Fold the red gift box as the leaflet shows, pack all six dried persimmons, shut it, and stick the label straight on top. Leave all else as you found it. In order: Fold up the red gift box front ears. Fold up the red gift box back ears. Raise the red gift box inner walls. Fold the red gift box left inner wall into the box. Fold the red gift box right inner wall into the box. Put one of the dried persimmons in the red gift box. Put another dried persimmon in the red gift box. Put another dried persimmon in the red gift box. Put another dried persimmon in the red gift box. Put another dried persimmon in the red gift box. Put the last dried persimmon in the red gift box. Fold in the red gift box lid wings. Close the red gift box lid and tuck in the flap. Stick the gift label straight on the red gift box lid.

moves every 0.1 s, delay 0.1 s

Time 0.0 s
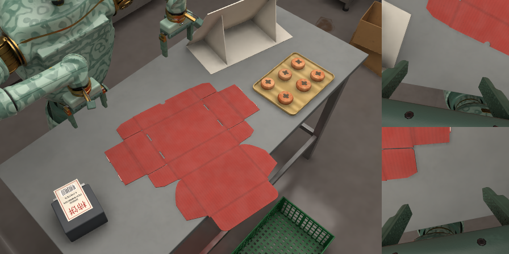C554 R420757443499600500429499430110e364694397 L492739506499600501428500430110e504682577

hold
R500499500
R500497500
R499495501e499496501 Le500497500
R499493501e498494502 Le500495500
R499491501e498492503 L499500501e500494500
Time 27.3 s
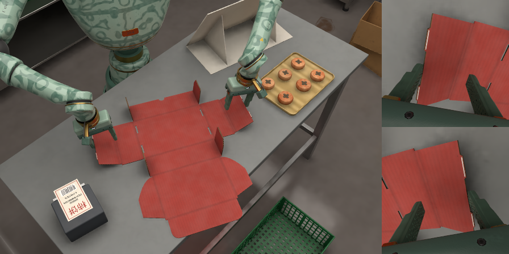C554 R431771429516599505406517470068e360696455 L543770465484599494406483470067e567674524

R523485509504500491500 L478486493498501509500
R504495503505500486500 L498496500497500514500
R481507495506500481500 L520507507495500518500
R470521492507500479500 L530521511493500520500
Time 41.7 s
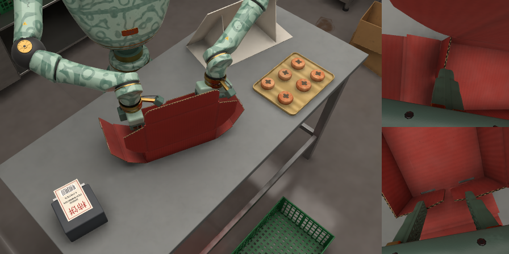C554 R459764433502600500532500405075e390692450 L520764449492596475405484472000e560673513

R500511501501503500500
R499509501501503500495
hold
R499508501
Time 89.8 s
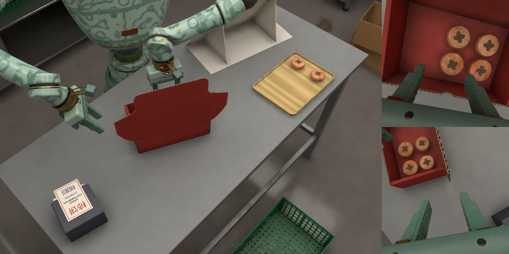C554 R436734418546588510525498403045e352674452 L487755463506598481405499468062e544680500

L572497525
L572500526501499500500
L571502528501498500511
L569504531502496500500
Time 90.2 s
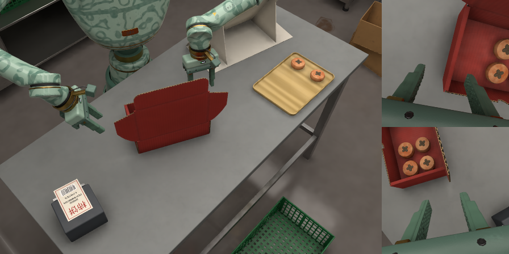C554 R436734418546588510525498403045e352674452 L517754473505598482406499467062e565676522

L568506534502495500500
L566507537503493501500
L565507538503492501500
L565507538503491501500
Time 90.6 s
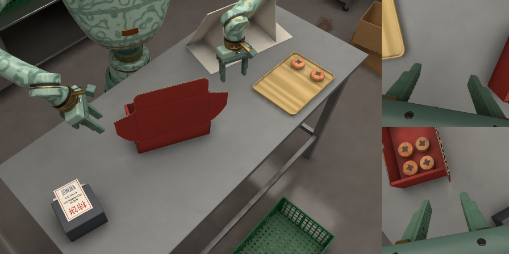C554 R437734418546588510525498403045e352674452 L545756487505599485409498459073e576673549

L565508539503491501500
L564508539503491501500
L564508539503492501500
L564508538503492501500
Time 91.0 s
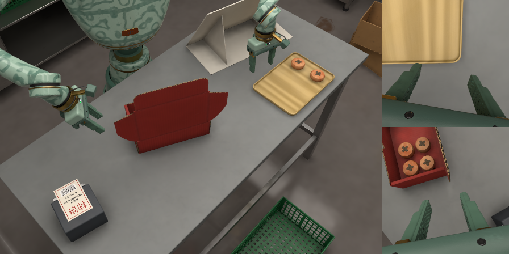C554 R437734418546588510525498403045e352674452 L572760503504599490415498448073e577669569

L564508538503492501500
L561507537503492501500
L556506534503492501500
L545505527502494500500
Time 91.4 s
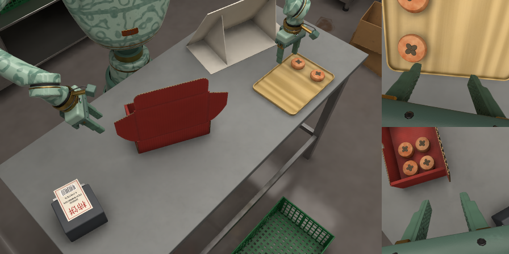C554 R437734418546588510525498403045e352674452 L598763518503600494421499438073e575667577

L532503519501496500500
L517501510
hold
L500500500
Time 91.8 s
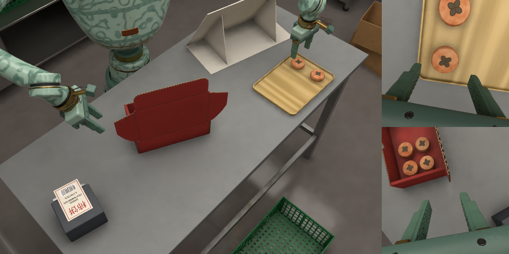C554 R437734418546588510525498403045e352674452 L609764525502600496424499434073e575668577

hold
hold
hold
L500512500
L500525499
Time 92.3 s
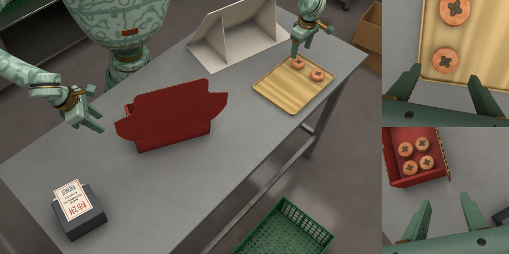C554 R437734418546588510525498403045e352674452 L609764525503600496424499435073e576668577

L500530499
L500526500500499500496
L500519501
L500512501500500499496
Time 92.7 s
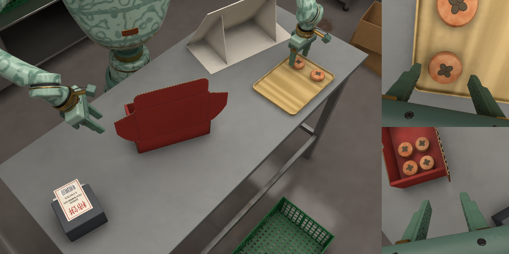C554 R437734418546588510525498403045e352674452 L610775525502600496425499434069e576672571

L500505500
L500502500500500500496
hold
L499500500500500500496
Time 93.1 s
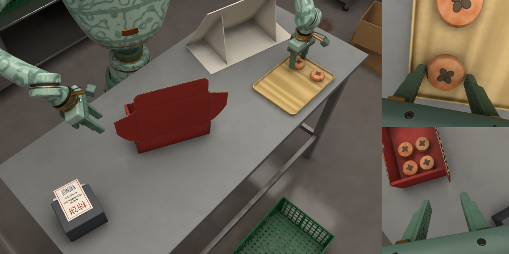C554 R437734418546588510525498403045e352674452 L610779525503600496425500434061e576674569

hold
L500499500500500500496
hold
L500499500500500500496
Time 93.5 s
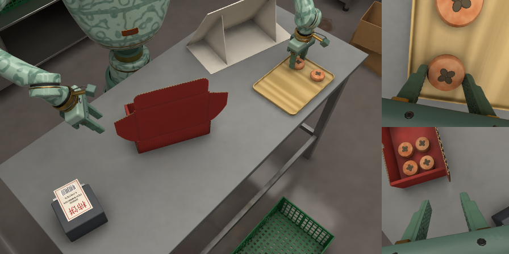C554 R436734418546588510525498403045e352674452 L610779525503600496425500434055e576674569

hold
L500500501500500500496
L500500501500500500505
L500497500
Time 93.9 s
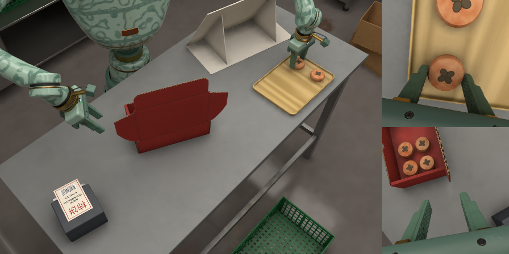C554 R437734418546588510525498403045e352674452 L610779525503600496425500434053e576674569

L499485500
L497471498500501500505
L486462489499502500500
L472461478499504499500
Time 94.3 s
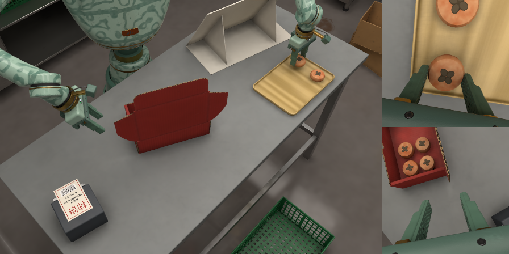C554 R437734418546588510525498403045e352674452 L609773524503600496424500434051e576671572

L458471467498506499500
L449483459498507499500
L444491456498507499500
L444492455498508499500
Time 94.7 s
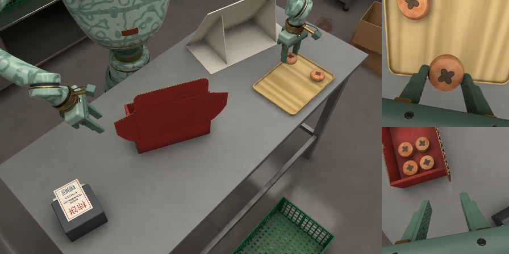C554 R436734418546588510525498403045e352674452 L594761512504600493420500440051e576668575

L444491456497508499500e503505471
L445490456497508499500
L445490456497508499500
L444491456498508499500
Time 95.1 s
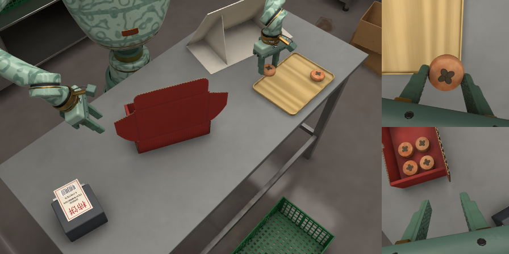C554 R437734418546588510525498403045e352674452 L570757494506599489414500450051e577670563

L444491456497507499500
L445491456497507500500
L444491458497508500500
L443491459498507499500
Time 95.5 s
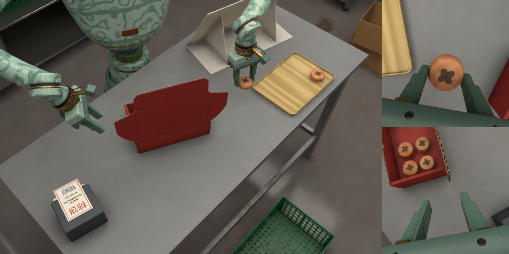C554 R437734418546588510525498403045e352674452 L547754475506599485409499459051e575675544

L440493462498505499500
L438495467498504499500e472504447
L435497472e467503449
L437502476e464505453
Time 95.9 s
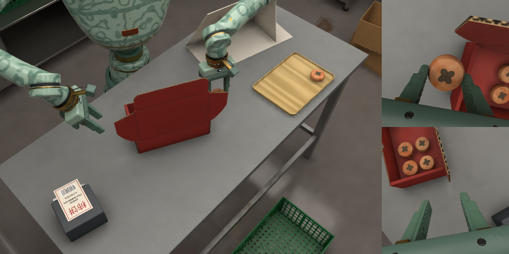C554 R437734418546588510525498403045e352674452 L523751459506598483406500467051e565677521

L450519484
L468536490
L485545496
L496545500
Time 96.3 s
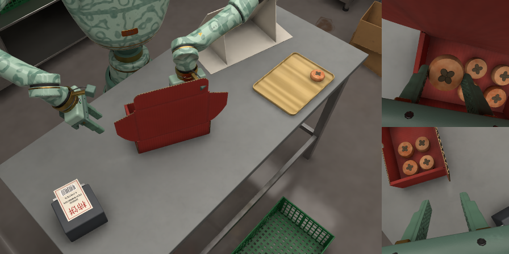C554 R436734418546588510525498403045e352674452 L502759451506598482405500467051e551683506

L501539501
L502531501
L502522501
L502514501500500500510
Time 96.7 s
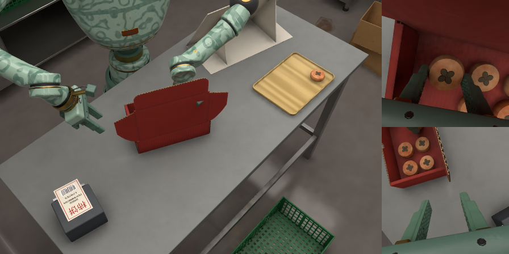C554 R436734418546588510525498403045e352674452 L500775451506598482405500468051e546693506

hold
L501501501
hold
L500500501
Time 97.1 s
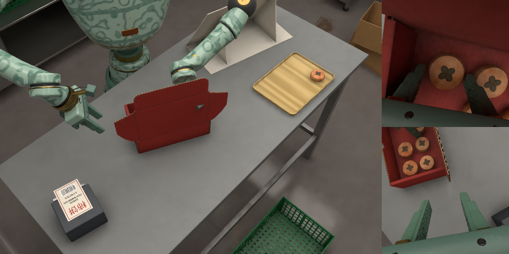C554 R436734418546588510525498403045e352674452 L501779451506598482405500468061e545695507

hold
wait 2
L500486501
L501470501
L501452500
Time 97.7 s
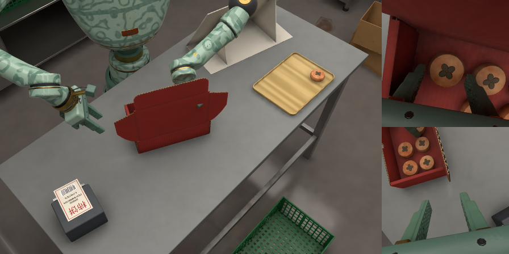C554 R436734418546588510525498403045e352674452 L501775451506598482405500468061e546694507

L505444502e517466500
L525452508e527468513
L547469516e536476530
L561487522e538485542
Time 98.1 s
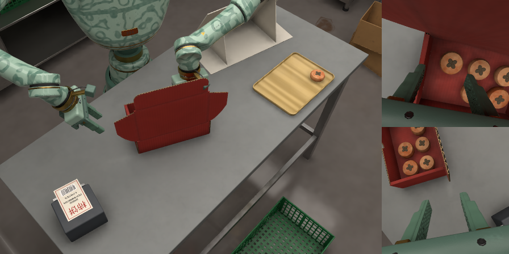C554 R436734418546588510525498403045e352674452 L507756453506598482405500468061e554682508

L566496525500499500512
L567502528500497500500
L566503530500496500500
L565504531500495500500
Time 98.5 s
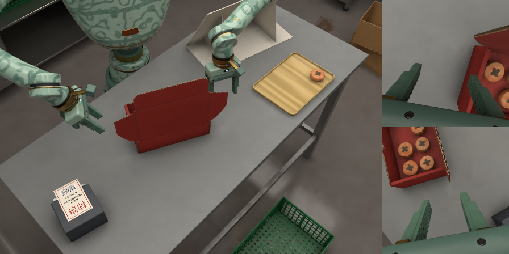C554 R436734418546588510525498403045e352674452 L534754464506598482406499465073e568677528

L565504531500494499500
L565505532500493499500
L564505533500493499500
L564505533500494499500
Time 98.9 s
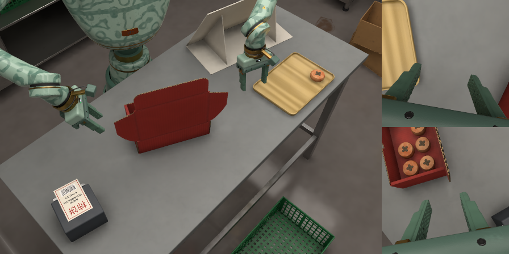C554 R437734418546588510525498403045e352674452 L562756477508598482410499457073e575675549

L564505533499494499500
L564505533499493500500
L563505532499493500500
L563505532500494499500
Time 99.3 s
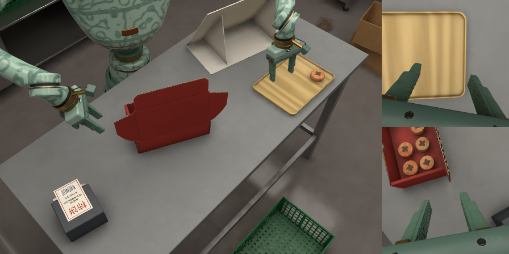C554 R436734418546588510525498403045e352674452 L588759490510598482414499449073e577672563

L563504532500494499500
L560504531500494499500
L555504528499494499500
L544503522499495499500e500501495
